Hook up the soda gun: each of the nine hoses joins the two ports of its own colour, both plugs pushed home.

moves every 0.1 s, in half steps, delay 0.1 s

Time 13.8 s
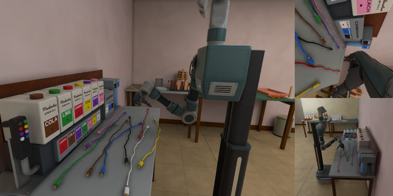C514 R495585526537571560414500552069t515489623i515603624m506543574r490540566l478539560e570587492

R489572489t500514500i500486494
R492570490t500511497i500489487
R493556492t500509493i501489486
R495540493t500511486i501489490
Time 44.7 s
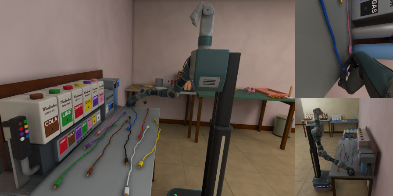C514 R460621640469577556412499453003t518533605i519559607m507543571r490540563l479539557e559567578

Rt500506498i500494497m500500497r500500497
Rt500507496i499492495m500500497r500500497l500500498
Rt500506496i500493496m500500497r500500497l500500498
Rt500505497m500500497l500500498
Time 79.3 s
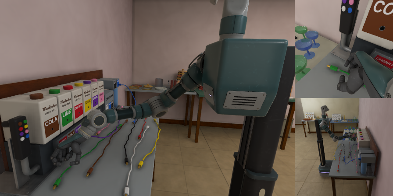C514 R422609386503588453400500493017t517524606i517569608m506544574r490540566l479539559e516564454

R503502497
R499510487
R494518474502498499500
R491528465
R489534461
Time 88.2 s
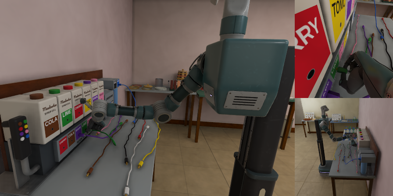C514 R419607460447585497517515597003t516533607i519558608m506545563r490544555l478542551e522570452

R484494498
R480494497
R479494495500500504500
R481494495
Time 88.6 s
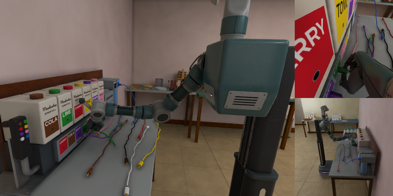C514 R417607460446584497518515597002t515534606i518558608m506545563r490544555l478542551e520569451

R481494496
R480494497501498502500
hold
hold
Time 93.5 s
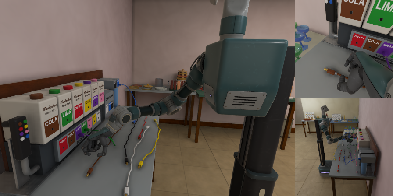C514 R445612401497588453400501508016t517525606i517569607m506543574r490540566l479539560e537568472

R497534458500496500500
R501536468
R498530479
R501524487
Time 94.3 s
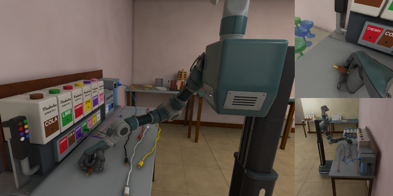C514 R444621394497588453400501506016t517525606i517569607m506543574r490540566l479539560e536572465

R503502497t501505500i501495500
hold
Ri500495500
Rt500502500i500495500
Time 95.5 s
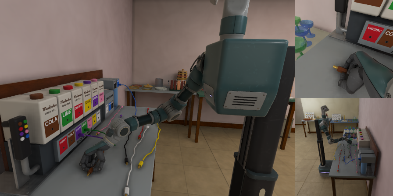C514 R444622394498588453400501506003t518532606i519558606m507543571r490540564l479539558e536573465

Rt500509496i501492497m500500497
Rm500500497r500500497l500500498
Rt501509495m500500497r500500497l500500498
hold
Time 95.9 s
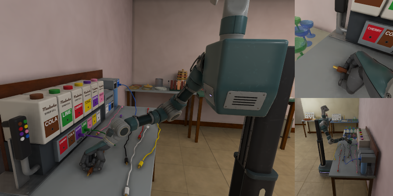C514 R444621394498588453400501506003t518532607i518558607m507543567r491540560l479539554e536573465

R501498497m500500497r499501497l500501498
R501486497
R501470497
R507452497500506500500m500501498r500501499l500501499
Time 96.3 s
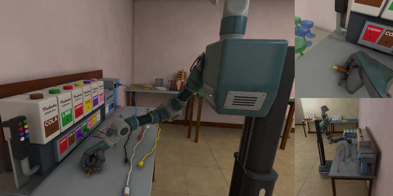C514 R444618394498588453400501506003t518532607i518558607m507543564r490541557l479540552e536572466

R516440496500512500500
R530446495502522499500
R543460494502532499500t500511495i502489495m500501500r500501499l500501499
R548466492502536499500t501513493i503487493e535526480
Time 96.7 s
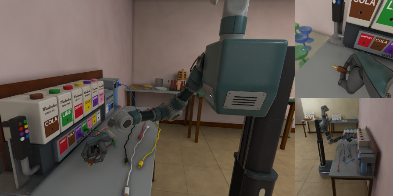C514 R450607393491589455403501522003t518533606i518558607m507545563r490542557l478542551e540575465

R548466492500538500500t501515492i503486492r500501499e529524474
R546468491500538500500t502517490i503484490
R546468491502538499500t503518489i504482488
R547468493502538499500t503519489
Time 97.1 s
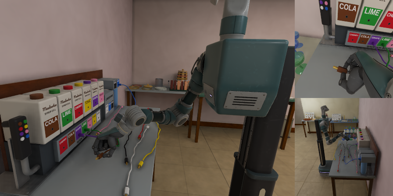C514 R458601392480589458411501545003t517534606i519558607m507545563r490543556l478542551e547581458

R541472495502538499500
R521482505501536497500
R496492517501536497500
R473502530502538499500e482504470
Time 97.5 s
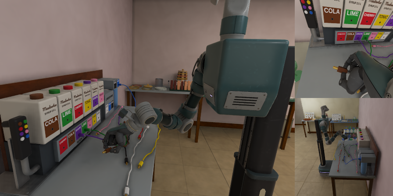C514 R463596395469589467429502571003t517534606i519558607m507545563r490543556l478542551e549584449

R460508537502538499500
R457508538502536499500
R459508537502536499500t503514493i503485491m500500499r499501499
R457508538502538499500t502510496i502489494m500500498l500500499
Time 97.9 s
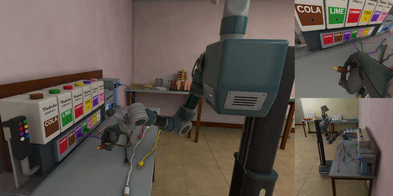C514 R453598404462590477452502588003t517534606i519558607m507545563r490543556l478542551e543584442

R457508538502538499500t502507497i502491495m500500499
R457508538502536499500t502509496i502490495e461488476
R457508540500536500500t502508496i502491495l501500501
R457508540500538500500i501491495
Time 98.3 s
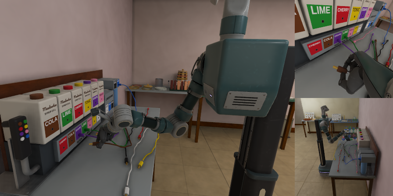C514 R444600412458590488475501597004t518533607i519558607m507545562r489543555l478542550e535582436

R455508539502538499500m500500501
R449510539502536499500t501509495i501490494
R442516539502532499500t501512494i502488493
R440520534503522501500t501514493i503487492
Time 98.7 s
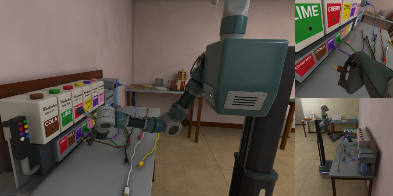C514 R431603423457590502505501600004t518533607i518558607m507545563r489543555l478542551e524577429

R445522523501512502500t502516491i504485490
R458518514500506500500t502518490i504483489e462472495
R471512509500504500500t503519489i504482488e468476506
R485504506e481484507
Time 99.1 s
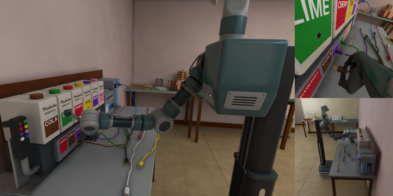C514 R421607427458590505512500599003t518533606i518558607m507545563r489543555l478542551e516571428

Rt502515492i503485491
Rt501510495i502489494m500500499l500500499
Rt501508496i501491495
Ri502491495
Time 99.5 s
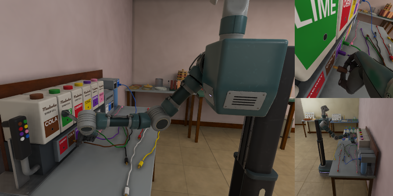C514 R420608428457590505512501599003t518533607i518558607m507545562r489543555l478542550e516570429

Rt501508496l500500501
R497498497501500502500
R492496497
R490496497
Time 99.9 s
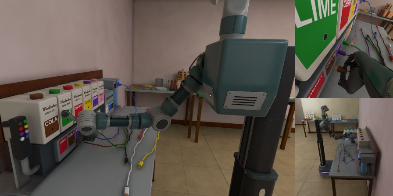C514 R419608427457590505512500599004t518533607i519558607m507545562r489543555l477542551e515570428

R491496499
R491498499
R493496498500500504500
R493492498501500508500t501509496i501490494m500500501
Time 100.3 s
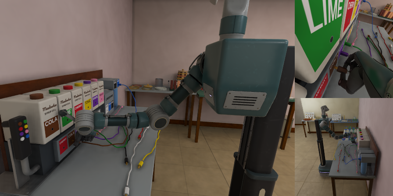C514 R417607428456590505512501599004t518533607i519558607m507545562r489543555l477542551e514569428

R490492497502500510500t502512494i502487492r500500501
R488496496502500510500t503514493i503485491
R488498496502500510500t504516491i504483489
R492496497501498508500t503520488i504481488
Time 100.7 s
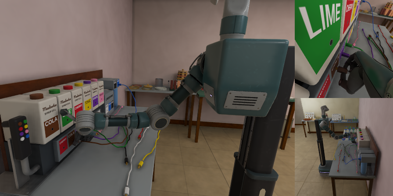C514 R415607428450587506513500599003t517533606i518558607m507545563r489543556l477542551e514569428

hold
Rt503520488
hold
hold
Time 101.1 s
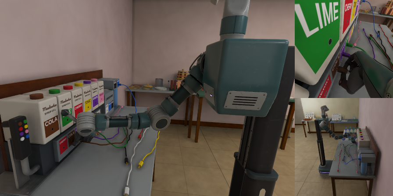C514 R415607428449586506512501599003t517534606i518558607m507545563r489543556l477542551e515570428

R490494495501500502500
R485494495
R481494495
R478492493500498504500e481484505
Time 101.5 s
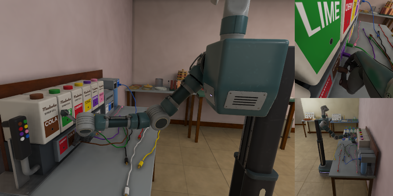C514 R414607428449586506513500599002t515535605i518559608m507545563r489543556l477542551e513569427

R476492494e478480510
R474492495e478480504
R475492497501498502500e483484500
hold
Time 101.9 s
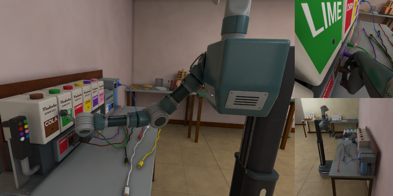C514 R413607428448585507513501599002t514535604i518559608m507545563r489543556l477542551e511567429

R483494496
hold
R485494495t506518490l501499500
R495494498t505512494i503486491m500499503r500499502l501499502
R504494499t504500500i501499497m500498507r500499503l501499503
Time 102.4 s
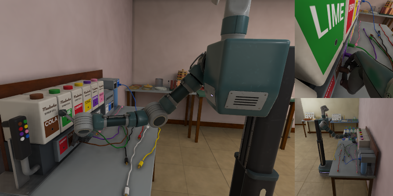C514 R413607428448585506513501599002t514535605i518559608m507545563r490543556l478542551e512567429

R504494499t503491501i499509499m500500508r500498508l501498504
R504492499t502491502i498510500m500500506r500498508l501498506
R514480497t501490503i498509500m500500505r500499507
R526466496t500496500i499503500r500499505l500500504
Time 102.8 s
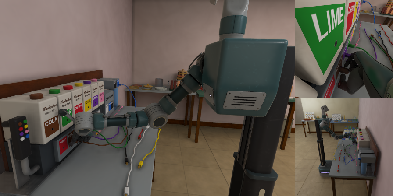C514 R414605427447585506512501599016t517526607i517569608m507544572r490540565l479539558e513568431

R540450493r500500502l500500502
R553442493i500499500
R563446491r500500499
R567452490e528518522
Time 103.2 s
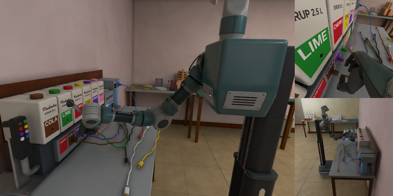C514 R425593427447585506512501599017t517524606i517570607m507544574r490540567l478539560e519573435

R560462490e522514519
R550470491
R538478494
R526484494
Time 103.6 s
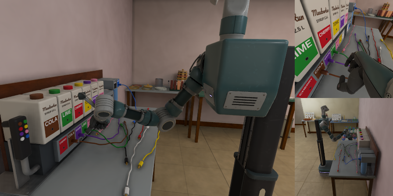C514 R436587425447585506512501599017t517524606i517569607m507544574r490540566l478539560e524576438

R514492497
hold
hold
hold
B500497500
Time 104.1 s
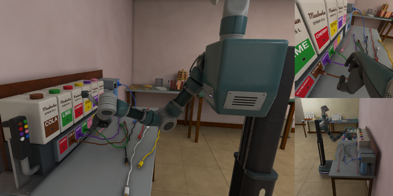C514 R437586425447585506512501599017t517524606i517569607m507544574r490540566l478539560e524576438

B500489500
B500477500
B499465500
B499457500
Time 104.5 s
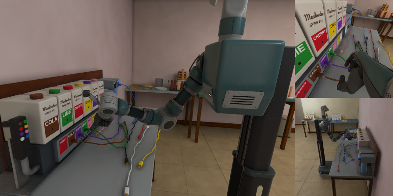C514 R438586433447585506512500599017t517524606i517569607m507544574r490540566l478539560e525576447

B499453500
B499452501
B499455501
B499461500
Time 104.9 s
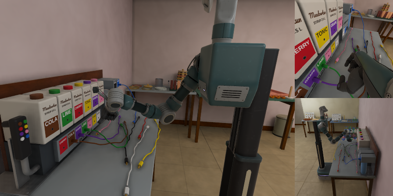C514 R441586454447585506512501599017t517524606i517569607m507544574r490540566l478539560e528576467

B499470500
B499481500
hold
hold
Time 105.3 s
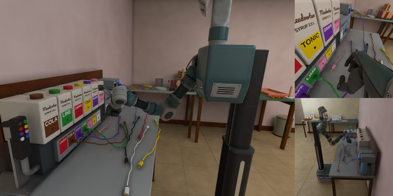C514 R443586464447585506512501599017t517524606i517569607m507544574r490540566l478539560e529576476

hold
hold
hold
hold
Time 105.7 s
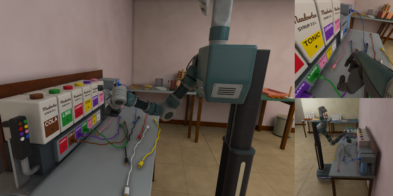C514 R443586463447585506512501599017t517524606i517569607m507544574r490540566l478539560e530576476

hold
hold
hold
R510502503500492500500
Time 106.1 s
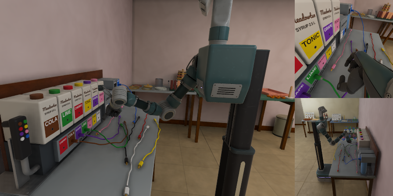C514 R443586463447585506512501599017t517524606i517569607m507544574r490540566l478539560e530576476

R518504508500482500500
R528506511502472499500
R532510511502466499500
R535510512502462499500
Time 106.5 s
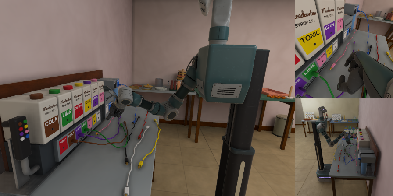C514 R448587465448585496493500600017t517524606i517569607m507544574r490540566l478539560e538579485

R534510515501462497500e552502568
R534510515501464497500e552494570
R533510513502464499500e554490569
R535512514502462499500
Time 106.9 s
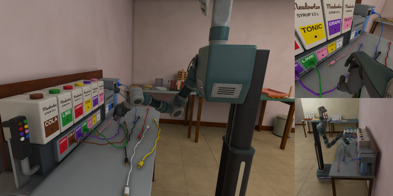C514 R456590468453586481462499592017t517524606i517569607m507544574r490540566l478539560e550578499

R537512514502462499500
R537512514501464497500
R535512514501464497500
R535512514500462500500
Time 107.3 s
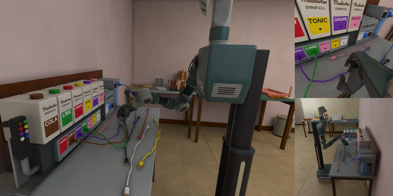C514 R463593471460587471441499580017t517524606i517569607m507544574r490540566l478539560e562573514

R536514516500462500500e551446573
R536514516501464497500
R535512514501464497500
R535512512502462499500
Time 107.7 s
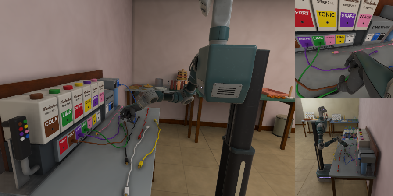C514 R472596475472587461418500558017t517524606i517569607m507544574r490540566l478539560e572561528

R535512514502462499500
R535512514501464497500
R535514514501464497500
R540520515502462499500
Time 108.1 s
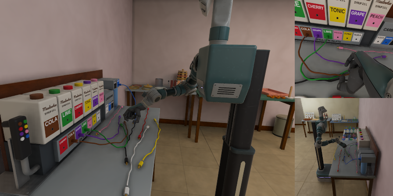C514 R481600478484588455406500533017t517524606i517569607m507544574r490540566l478539560e578546539

R545526517500464500500
R548532518499470498500
R547536516499474498500
R539530513500480500500
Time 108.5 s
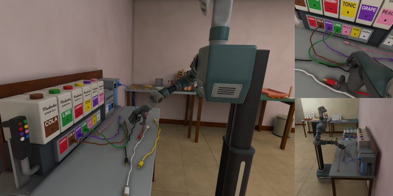C514 R490606482494588453401501513017t517524606i517569607m507544574r490540566l478539560e580533544

R527522509502488499500
R514512503502494499500
R506502498
hold
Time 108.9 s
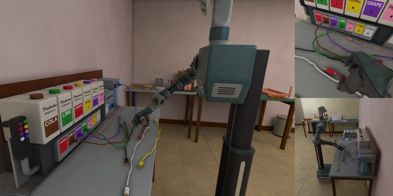C514 R494609483497588453400500507017t517524606i517569607m507544574r490540566l478539560e581530545

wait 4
R502500495
hold
hold
hold
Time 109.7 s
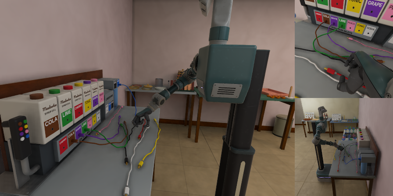C514 R494609483497588453400501507017t517524606i517569607m507544574r490540566l478539560e581530545

R499506485t500501500
R498516473500502500500t500505499i500495499m500500499r500500499l501500499
R496524461500504500500t500502500i500498500m499500500l501500500
R495530459t500503499i500497499
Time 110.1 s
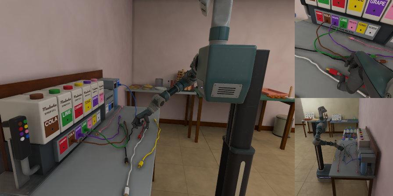C514 R493613477496588453400501509013t517527606i517567607m506544574r490540566l479539559e581538543

R496532467t501509498i501492497m500500498r500501498l500500498
R498530479t500499500i500499500m500500501r500500501l500500501
R501522487t501503499i501496499m500500499r500500499l500500499e496518491
R501514491t500496502i499504502m500500502r500500501l500500501e496508495
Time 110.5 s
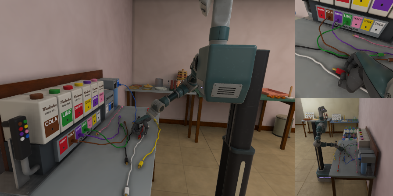C514 R492619473496588453400501509007t518531605i518563606m506543573r490540565l479539559e581546539

R496506495m500500501e495504498
R493502498e493502498
R489500500e492500501
R489500500
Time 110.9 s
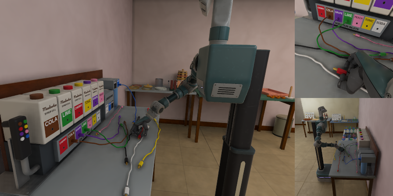C514 R490620473496588453400501509012t517528606i517566608m506543574r490540566l478539559e579547538

R493504498
R499508498
hold
hold
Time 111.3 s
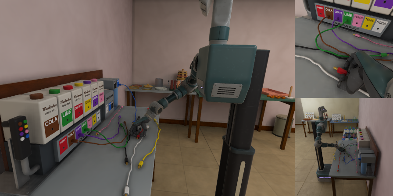C514 R489621473496588453400501509012t518528606i517566608m506543574r490540566l478539559e578548538

hold
R501504497i501495500
hold
R501504497i501495500
Ri500495500
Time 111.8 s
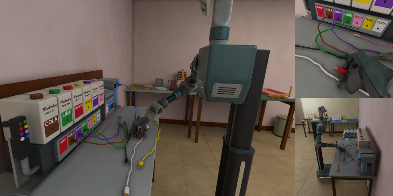C514 R489621473496588453400501509009t518528606i518562608m506543574r490540566l478539559e578548538

Ri500495500
Ri500495500
Rt500504499i501497498
Rt501513496i502490494m500500497r500500498l501500498
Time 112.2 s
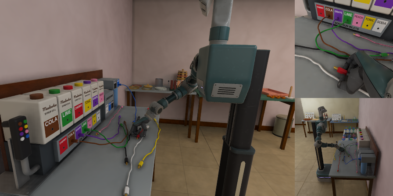C514 R489621473497588453400501509007t518529606i518558608m506543574r490540566l478539559e578548538

Rt502520491i504483489r500500497
Rt502521489i504481488m500500497r500500497l501500497
R500504500m500500497r500500497
Rt501521489m500500497r500500497l501500498
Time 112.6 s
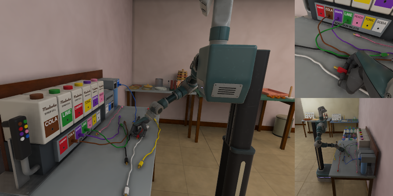C514 R490621473496588453400501509004t519532606i518558608m506543570r490540562l479539556e578548538

Ri504480487m500500497r500500497l500500498
Rm500500497r500500497l500500498
hold
Rt501521488i504479486m500500497r500501497l500501498
R499504498
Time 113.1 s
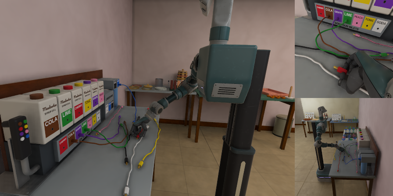C514 R490621473496588453400501509003t519532607i519558608m506544566r490540559l479540553e578548538

R499496498
R499488498m500501498r500501499l500501499
R501480497
R501476497
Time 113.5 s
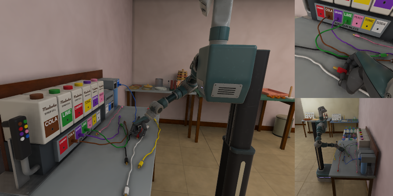C514 R489619473496588453400501509004t517532607i519558609m506544563r490541557l478541552e578547538

R503484497t503521487r499501499l500501499
hold
hold
hold
